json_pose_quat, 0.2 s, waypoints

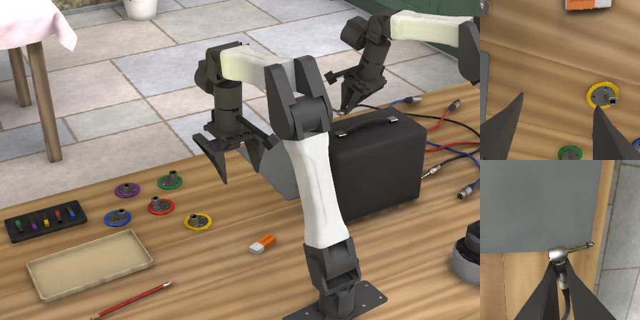R 565 -120 74, 25 10 -96, 95 19 26, 13. L 397 294 116, 2 0 -100, 0 100 0, 75. Camera -696 940 924, 73 -43 -52, -52 -85 -2
{"right": {"position": [0.565, -0.120, 0.074], "rotation": [0.065, 0.626, 0.768, 0.119], "gripper": 0.013}, "left": {"position": [0.397, 0.294, 0.116], "rotation": [0.011, -0.001, 1.000, -0.002], "gripper": 0.075}}

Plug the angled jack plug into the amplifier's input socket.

{"right": {"position": [0.574, -0.067, 0.104], "rotation": [0.134, 0.433, 0.874, 0.178], "gripper": 0.003}}
